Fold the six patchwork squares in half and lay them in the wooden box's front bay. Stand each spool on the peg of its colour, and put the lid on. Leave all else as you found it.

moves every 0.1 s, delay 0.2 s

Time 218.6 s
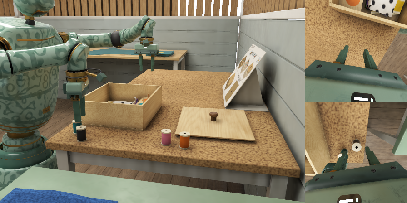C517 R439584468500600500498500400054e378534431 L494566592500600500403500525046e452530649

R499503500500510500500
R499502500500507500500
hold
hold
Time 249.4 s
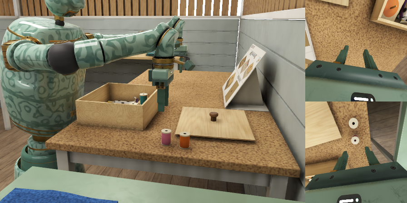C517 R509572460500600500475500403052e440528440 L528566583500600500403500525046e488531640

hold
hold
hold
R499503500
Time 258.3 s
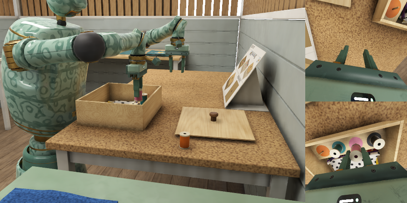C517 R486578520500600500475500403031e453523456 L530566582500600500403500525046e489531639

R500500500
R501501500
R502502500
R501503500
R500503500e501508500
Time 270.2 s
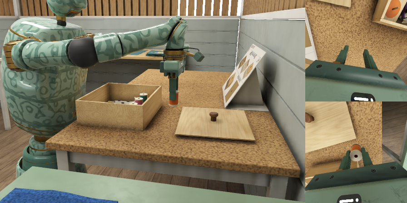C517 R517568477500600499475499403031e451525452 L530566582500600500403500525046e489531639

R489499535
R489500535
R488500535
R488499535
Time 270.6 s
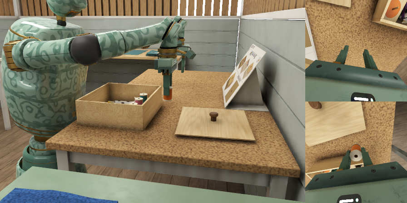C517 R513568491500600500475500403031e452524454 L530566582500600500403500525046e489531639

R488499535
R489499535
R489500535
R489500536
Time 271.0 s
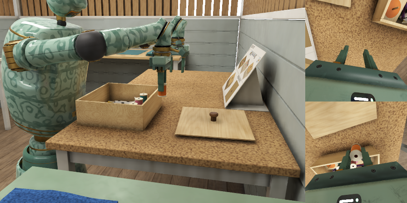C517 R509568506500600500475500403031e455522459 L530566582500600500403500525046e489531639

R489499535
R488499535
R488499535
R488500535
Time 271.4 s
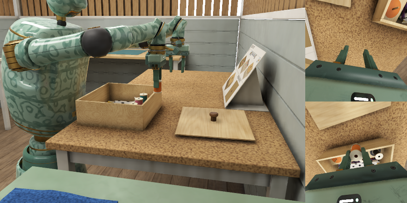C517 R505568521500600500475500403031e458520467 L530566582500600500403500525046e489531639

R489499535
R489499535
R489499535
R489501535
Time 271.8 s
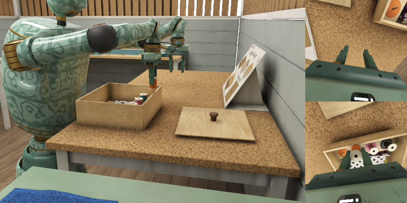C517 R500568536500600500475500403031e460517476 L530566582500600500403500525046e489531639

R489504533
R490508529e503507522
R494515518
R497520507
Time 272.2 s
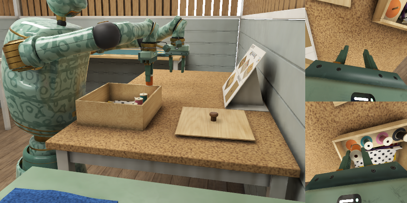C517 R496569550500600500475499403031e462516487 L530566582500600500403500525046e489531639

R499519501
R499513500
R499506500
hold
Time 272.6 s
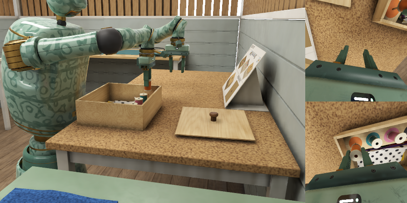C517 R495576555500600500475500403031e463521491 L530566582500600500403500525046e489531639

hold
hold
R500500500
R501501501500500499500
R501502501
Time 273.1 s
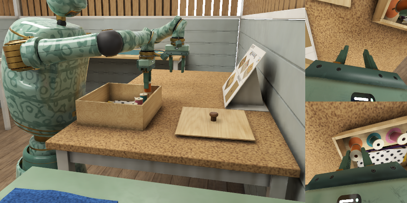C517 R495578555500600500475500403031e463523490 L530566582500600500403500525046e489531639

R500502501
R499503500
R499504500
R499505500
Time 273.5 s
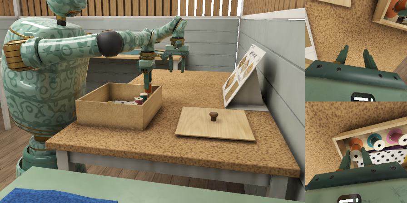C517 R495579555500600500475500403031e463523491 L530566582500600500403500525046e489531639

R500506500
R500506500
R500505500
R499505500
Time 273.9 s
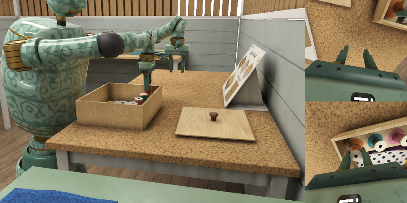C517 R495581555500600500475500403031e463524491 L530566582500600500403500525046e489531639

R499505500
R499505500
R499505500
R499505500
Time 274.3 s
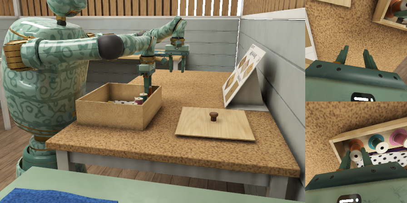C517 R495583555500600500475500403031e463526491 L530566582500600500403500525046e489531639

R500505500
R500505500
R499506500
R499505500
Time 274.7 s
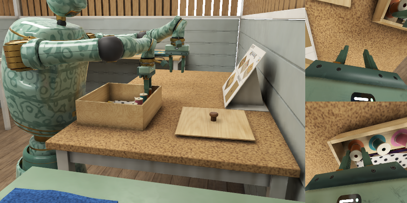C517 R495586555500600500475500403031e464528491 L530566582500600500403500525046e489531639

R499503500
R499499500
hold
hold
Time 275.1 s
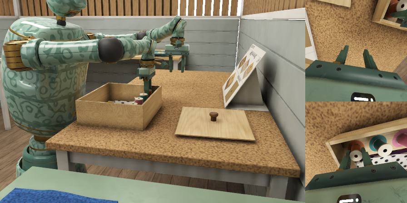C517 R495587555501600500475500403031e464529491 L530566582500600500403500525046e489531639

hold
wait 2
R500500500500500500510
hold
hold
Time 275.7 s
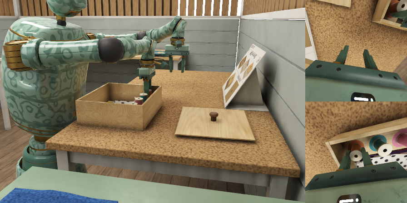C517 R495587555500600500475500403031e464528491 L530566582500600500403500525046e489531639

R499499500
R499497500
R499495500
R500492500
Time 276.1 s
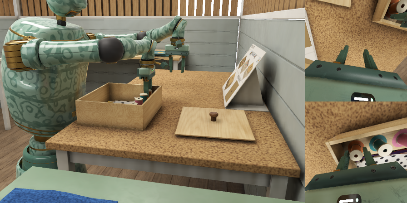C517 R495587555500600500475500403041e464528491 L530566582500600500403500525046e489531639

R500487500
R499477500
R500468499
R503466495500499499500
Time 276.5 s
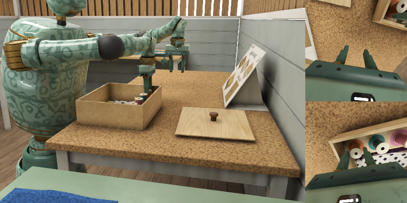C517 R495583555500600500475500403041e463526491 L530566582500600500403500525046e489531639

R508470489500499497505
R516480481499498495500
R522489475498496493504
R525495472498496491500
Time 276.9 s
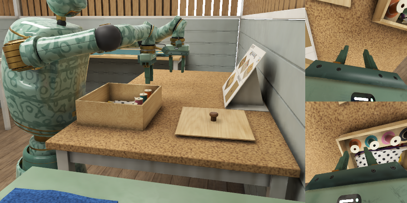C517 R498570552504600500476501403046e462518489 L530566582500600500403500525046e489531639

R525496472499496491503
R525496471499496491500
R526496472498496490503
R527499473498496490500e498512482
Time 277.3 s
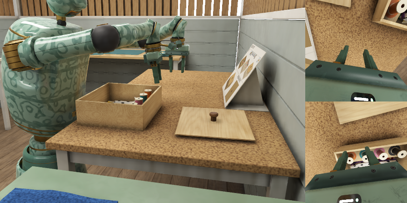C517 R508568540515599498482501402053e461518482 L530566582500600500403500525046e489531639

R528502474498496490500
R528506476499496490500
R529509479500496490500
R529512481500496491500
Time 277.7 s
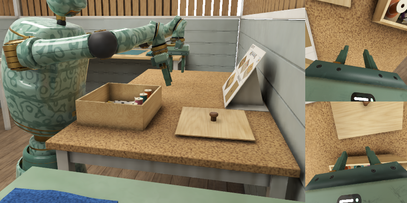C517 R520568529529596497488501401056e460522474 L530566582500600500403500525046e489530639

R529514482500496490503
R530514482500496490500
R530514483500496490504
R530514483500496490500
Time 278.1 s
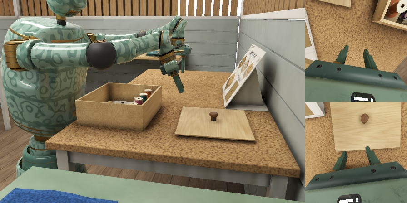C517 R532574520541591499494501400056e460530470 L530566582500600500403500525046e489530639

R529514482500495490500
R529514482500495490500
R529513483500496490500
R526511486500497491500
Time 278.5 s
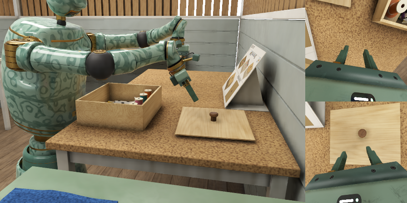C517 R544580512553585501500501400060e459538467 L530566582500600500403500525046e489530639

R521509488500497492500
R515507492500497494500
R510504495500498496500
R505502498
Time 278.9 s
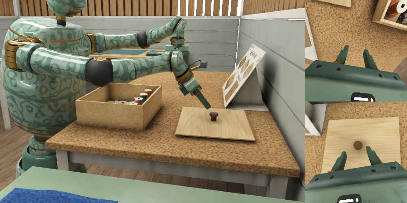C517 R554585506562578503505500400060e458543467 L530566582500600500403500525046e489530639

hold
hold
hold
R501502501500500499500
R503505501
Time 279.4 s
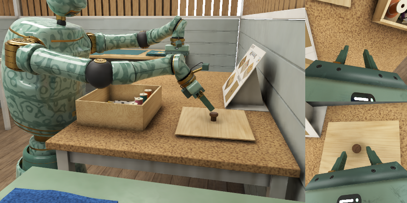C517 R556586505564577504506500400060e458545468 L530566582500600500403500525046e489530639

R506510501
R508513500
R509514500
R509514501
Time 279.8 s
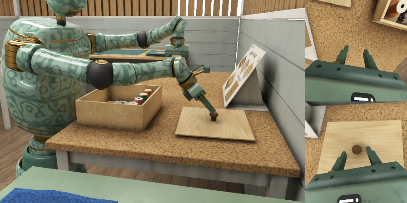C517 R558589505564577504506500400060e459546469 L530566582500600500403500525046e489530639

R508512501
R506510500
R504507500
R503505500
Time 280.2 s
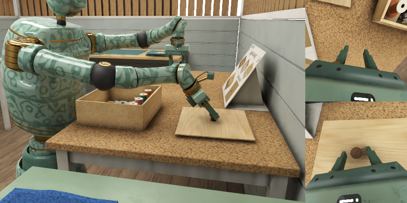C517 R562595505564577504506500400060e460548475 L530566582500600500403500525046e489530639

hold
hold
hold
hold
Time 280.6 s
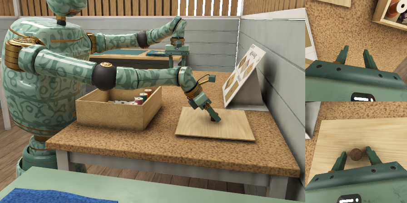C517 R563597505564576504506500400060e460549478 L530566582500600500403500525046e489530639

R500499500500500499488
hold
R499500500
hold
R499499500500500500492
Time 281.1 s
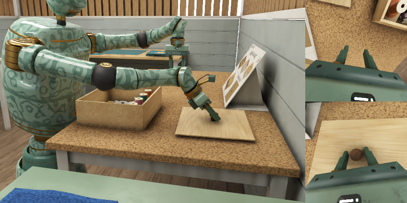C517 R563597505565576504506500400048e460549477 L530566582500600500403500525046e489530639

hold
hold
hold
R500500500500500500496
hold
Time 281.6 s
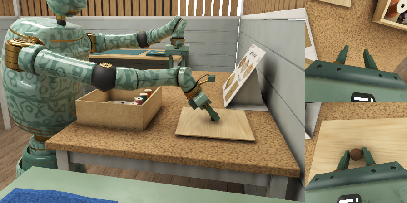C517 R563597505565576504506500400040e460549477 L530566582500600500403500525046e489530639

R499499500500500500494
hold
hold
hold
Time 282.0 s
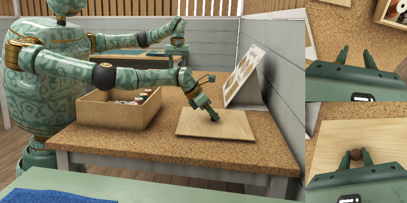C517 R563597505565576504506500400033e460549477 L530566582500600500403500525046e489530639

R499499500500500500490
R499499500500500500490
R499499500500500500490
hold
hold
